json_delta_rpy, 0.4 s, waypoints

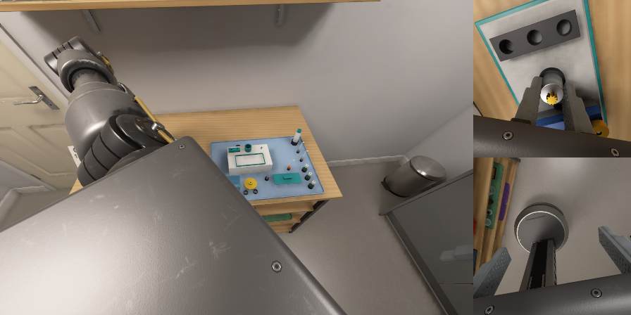R 408 -206 393, 0 0 -100, 0 -100 0, 110. L 111 793 50, 0 0 -100, 89 47 0, 26. Base. Head 52 54. Camera 95 58 734, 37 46 -81, 78 -62 0

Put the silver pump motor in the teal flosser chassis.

{"right": {"position": {"x": 0.3, "y": 0.1, "z": -0.1}}, "left": {"position": {"x": 0.1, "y": 0.2, "z": -5.7}, "grip": 0.15}, "head": {"pan": -0.1, "tilt": 0.0}}
